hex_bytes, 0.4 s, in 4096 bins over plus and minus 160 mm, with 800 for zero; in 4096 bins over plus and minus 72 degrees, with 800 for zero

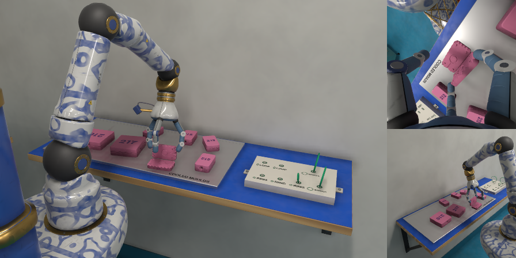R -104 516 1041, -9 94 -33, 25 35 90, 95, tips 0 -55 147, 48 27 146, -49 27 147. Base. Camera 584, 0 40 92, 100 0 0

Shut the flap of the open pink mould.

7FD6D18AA800800800703800800800800800800800800800800800800
